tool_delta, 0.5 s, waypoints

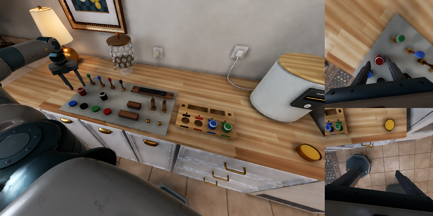R 526 276 -15, 0 100 0, 87 0 -50, 128. L -561 507 616, 0 100 0, 87 0 50, 62. Base. Head 30 50. Camera 1503, 0 77 64, 100 0 0

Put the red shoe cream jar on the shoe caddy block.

R500500500500500500500 L498503537500500500500 B500500500
